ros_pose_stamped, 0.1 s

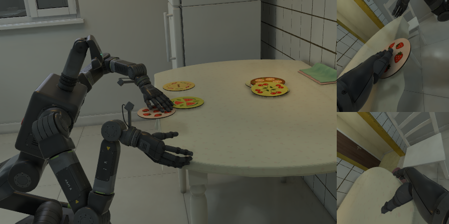R 576 -336 801, 92 32 -24, 27 -94 -23, 96, tips 15 -12 123, 21 106 124, 4 106 125, -13 107 122, -28 104 102. L 498 155 726, 12 -16 -98, -49 85 -20, 32, tips 56 -104 74, 26 -145 95, 4 -157 98, -18 -146 96, -40 -123 85. Camera 503 -1452 1333, 3 94 -35, 99 -6 -8
right_pose: {position: {x: 0.5765, y: -0.3363, z: 0.8011}, orientation: {x: -0.785, y: -0.041, z: -0.593, w: 0.175}}
right_gripper: {position: 0.0960}
right_thumb: {thumb_x: 0.0149, thumb_y: -0.0120, thumb_z: 0.1231}
right_index: {index_x: 0.0211, index_y: 0.1056, index_z: 0.1242}
right_middle: {middle_x: 0.0039, middle_y: 0.1063, middle_z: 0.1253}
right_ring: {ring_x: -0.0125, ring_y: 0.1067, ring_z: 0.1216}
right_little: {little_x: -0.0281, little_y: 0.1044, little_z: 0.1022}
left_pose: {position: {x: 0.4979, y: 0.1555, z: 0.7255}, orientation: {x: -0.257, y: 0.961, z: -0.095, w: 0.038}}
left_gripper: {position: 0.0325}
left_thumb: {thumb_x: 0.0557, thumb_y: -0.1036, thumb_z: 0.0740}
left_index: {index_x: 0.0263, index_y: -0.1452, index_z: 0.0950}
left_middle: {middle_x: 0.0043, middle_y: -0.1569, middle_z: 0.0976}
left_ring: {ring_x: -0.0178, ring_y: -0.1461, ring_z: 0.0958}
left_little: {little_x: -0.0400, little_y: -0.1228, little_z: 0.0855}

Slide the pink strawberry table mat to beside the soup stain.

right_pose: {position: {x: 0.5770, y: -0.3365, z: 0.8008}, orientation: {x: -0.785, y: -0.041, z: -0.592, w: 0.176}}
left_pose: {position: {x: 0.5064, y: 0.1408, z: 0.7189}, orientation: {x: -0.269, y: 0.959, z: -0.080, w: 0.032}}
left_gripper: {position: 0.0172}
left_thumb: {thumb_x: 0.0564, thumb_y: -0.1035, thumb_z: 0.0740}
left_index: {index_x: 0.0270, index_y: -0.1417, index_z: 0.0987}
left_middle: {middle_x: 0.0044, middle_y: -0.1531, middle_z: 0.1025}
left_ring: {ring_x: -0.0180, ring_y: -0.1446, ring_z: 0.0975}
